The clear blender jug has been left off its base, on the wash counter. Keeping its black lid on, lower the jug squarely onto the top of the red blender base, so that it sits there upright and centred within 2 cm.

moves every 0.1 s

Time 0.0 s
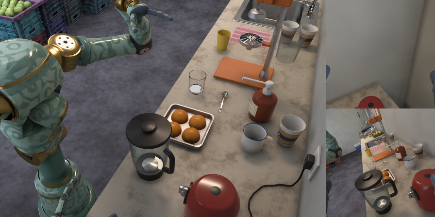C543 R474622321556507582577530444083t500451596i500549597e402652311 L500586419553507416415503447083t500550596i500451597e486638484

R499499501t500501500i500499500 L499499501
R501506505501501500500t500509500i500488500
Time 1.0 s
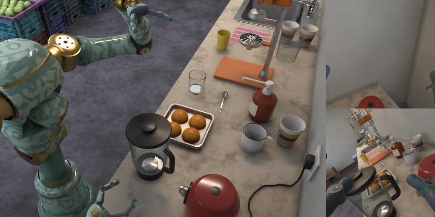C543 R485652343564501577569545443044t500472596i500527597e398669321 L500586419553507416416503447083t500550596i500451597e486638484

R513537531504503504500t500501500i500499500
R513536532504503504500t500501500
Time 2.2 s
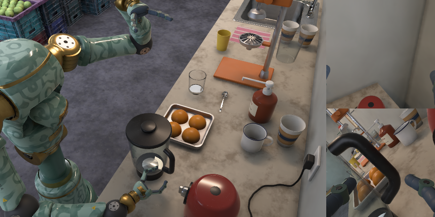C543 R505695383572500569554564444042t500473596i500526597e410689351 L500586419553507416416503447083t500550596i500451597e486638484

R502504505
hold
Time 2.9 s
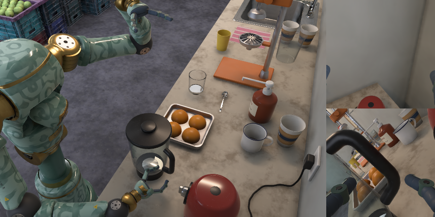C543 R506695384572500569553564445042t500473596i500526597e411689352 L500586419553507416416503447083t500550596i500451597e486638484

hold
hold
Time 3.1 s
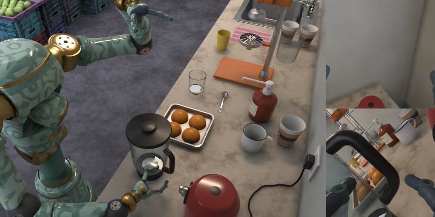C543 R505695383572500569553564445042t500473596i500526597e411689352 L500586419553507416416503447083t500550596i500451597e486638484

R499499501
R504499506
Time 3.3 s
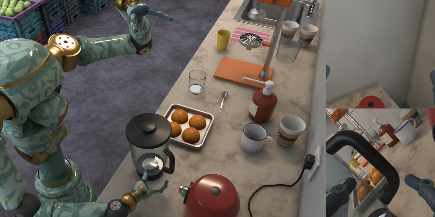C543 R506695383572500569553564445042t500473596i500526597e411689352 L500586419553507416416503447083t500550596i500451597e486638484

R510499512
R513499516
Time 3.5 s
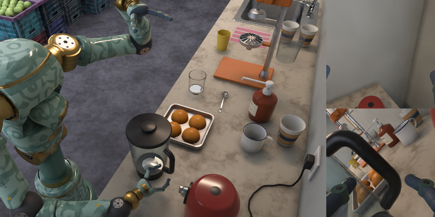C543 R508695386572500569553564445042t500473596i500526597e414689354 L500586419553507416416503447083t500550596i500451597e486638484

R515499517500501500500
R515499517
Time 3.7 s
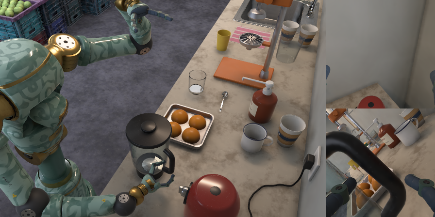C543 R511695389572500569553564445042t500473596i500526597e417689356 L500586419553507416416503447083t500550596i500451597e486638484

R515499516t500505500i500495500
R514499515
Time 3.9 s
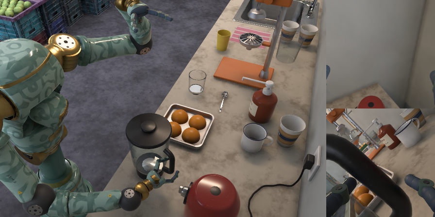C543 R515695393573500568552564444040t500474596i500526597e421688359 L500586419553507416416503447083t500550596i500451597e486638484

R511499512t500505500i500495500
R506498506501500501500t500505500i500495500 L498499499
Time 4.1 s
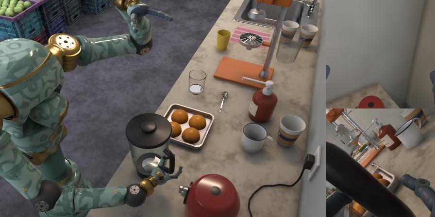C543 R518695396573500568552564444034t500477596i500523597e424687361 L500586419553507416416503447083t500550596i500451597e486638484

R501499501502500502500t500505500i500495500
R498499500502500502500t500505500i500495500
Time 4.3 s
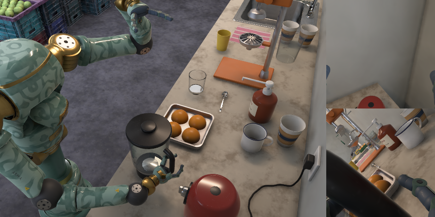C543 R519695397573500568551566445028t500481596i500520597e425686362 L500586419553507416416503447083t500550596i500451597e486638484

R498499500502500502500t500505500i500495500
R498499499502500502500t500505500i500495500
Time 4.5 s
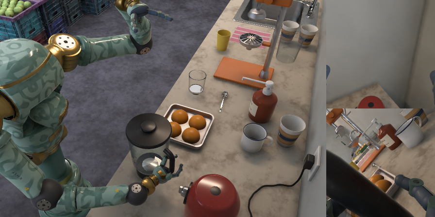C543 R519695397573500568550568446022t500484596i500517597e425686361 L500586419553507416416503447083t500550596i500451597e486638484

R498499499503500502500t500505500i500495500
R498499500503500502500t500505500i500495500
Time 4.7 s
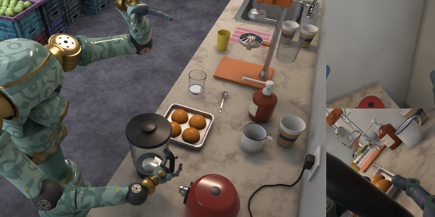C543 R519695397573500568550569447017t500486596i500515597e425686361 L500586419553507416415503447083t500550596i500451597e486638484

R499499500502500502500t500505500i500495500
Rt500505500i500495500
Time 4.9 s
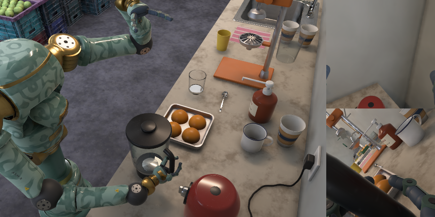C543 R519695397573500568548571449012t500489596i500512597e425686361 L500586419553507416416503447083t500550596i500451597e486638484

Rt500505500i500495500
Rt500505500i500495500
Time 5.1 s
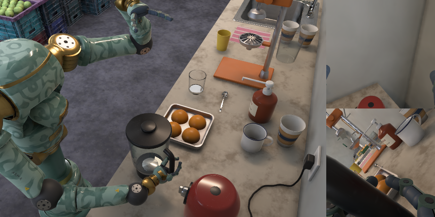C543 R519695397573500568548571449006t500492596i500509597e425686361 L500586419553507416416503447083t500550596i500451597e486638484

Rt500505500i500494500
R498499499501500501500t500504500i500494500
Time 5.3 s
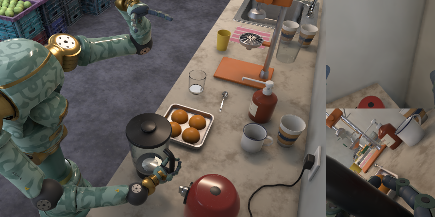C543 R519695397573500568548571449000t500495596i500506597e425686361 L500586419553507416416503447083t500550596i500451597e486638484

R498499499505500504500t500505497i500492496
R498498500509500508500t500517489i500475483
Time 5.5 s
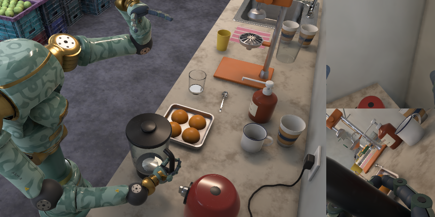C543 R519695397573500568546574451000t500497597i500505598e425686361 L500586419553507416416503447083t500550596i500451597e486638484

R498498500511500510500t500512494i500483490
R498498499510500510500t500505499i500493497
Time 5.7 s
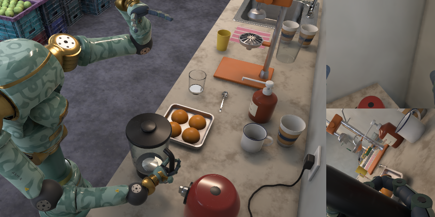C543 R519695397573500569540581457000t500498596i500504597e425686361 L500586419553507416415503447083t500550596i500451597e486638484

R498496499507500507500t500510495i500484491
R499493500504500503500t500523483i500469473
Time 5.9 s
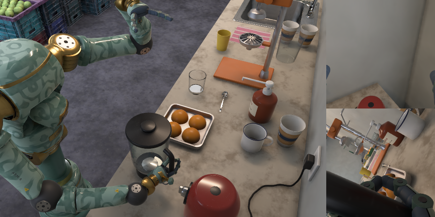C543 R519695397573500569536585461000t500497597i500504597e425686360 L500586419553507416415503447083t500550596i500451597e486638484

R499488500t500530469i500463451
R499483500502500501500i500463449
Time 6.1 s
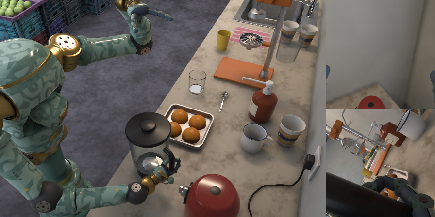C543 R519693397573500569536585462000t500501594i500505597e425686359 L500586419553507416416503447083t500550596i500451597e486638484

R498481499t500526474i500462448
R498479499t500522479i500461447
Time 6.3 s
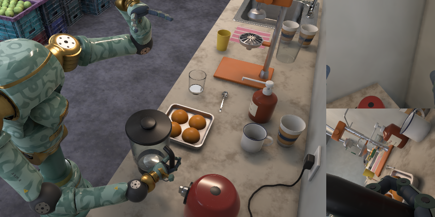C543 R519690397573499569536585463000t500504592i500507596e424686358 L500586419553507416415503447083t500550596i500451597e486638484

R499480500t500521480
R499485499502500503500t500520481i500460447
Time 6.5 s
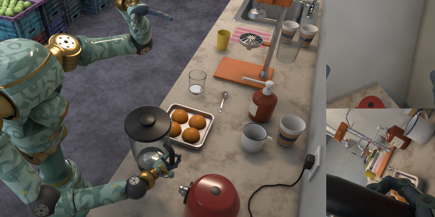C543 R519686397573499569536585463000t500505592i500507596e425685355 L500586419553507416415503447083t500550596i500451597e486638484

R498492499
Ri500461446
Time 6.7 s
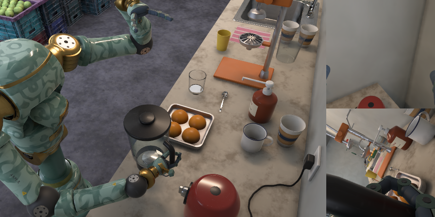C543 R519684397573499569536586463000t500505592i500507596e425684354 L500586419553507416415503447083t500550596i500451597e486638484

hold
R499498500
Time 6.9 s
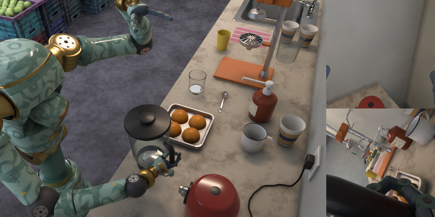C543 R519684397573499569536586463000t500505592i500507596e425684354 L500586419553507416416503447083t500550596i500451597e486638484

R499498500502500503500
hold
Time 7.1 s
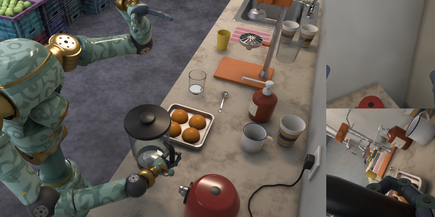C543 R519684397573499569536586463000t500505592i500507596e425684354 L500586419553507416416503447083t500550596i500451597e486638484

R499493497502501503500
R501486494502502503500
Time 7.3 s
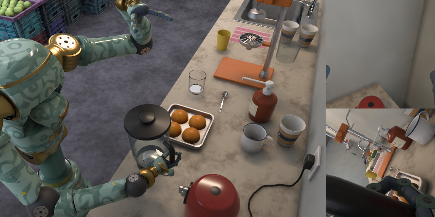C543 R519683396573500568535586463000t500505592i500507596e425684353 L500586419553507416416503447083t500550596i500451597e486638484

R504476489501504503500t500520482i500461445
R506468485501506503500
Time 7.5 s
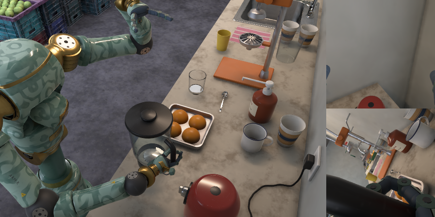C543 R520679394575500566533586462000t500505592i500507596e426682350 L500586419553507416416503447083t500550596i500451597e486638484

R508462480502508503500
R511458476502510504500
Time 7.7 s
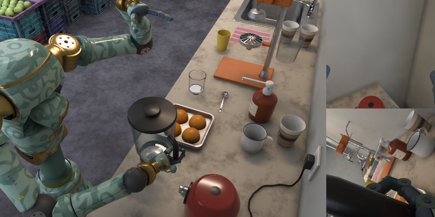C543 R522671390579501562530586460000t500505592i500507596e428677343 L500586419553507416415503447083t500550596i500451597e486638484

R513457472502512504500e511482486
R515460467502514503500e509494502
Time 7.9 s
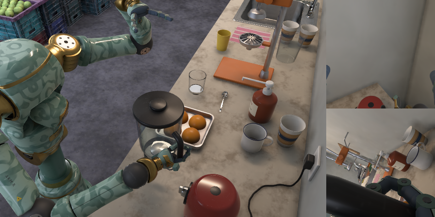C543 R524664386582502557527586458000t500505592i500507596e430673339 L500586419553507416415503447083t500550596i500451597e486638484

R517466464502515504500t500519483i500462444e510496507
R520472461503515504500e513493506
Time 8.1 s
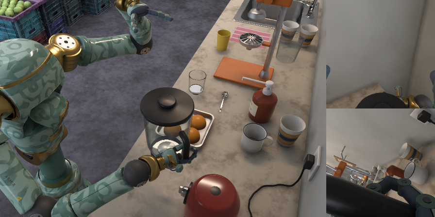C543 R528656379588502547522586455000t500505592i500507596e432672340 L500586419553507416416503447083t500550596i500451597e486638484

R522479457503516503500e514491506
R524486456502516503500
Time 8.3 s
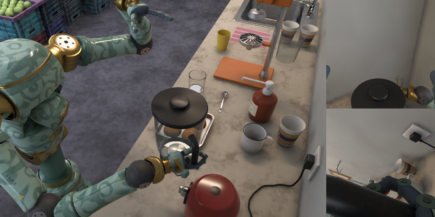C543 R534650367594503534514587453000t500505592i500507596e435670341 L500586419553507416416503447083t500550596i500451597e486638484

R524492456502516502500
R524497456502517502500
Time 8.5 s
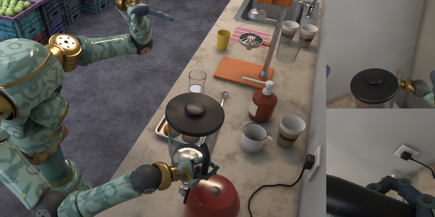C543 R540649357597504523508587451000t500505592i500507596e438668342 L500586419553507416416503447083t500550596i500451597e486638484

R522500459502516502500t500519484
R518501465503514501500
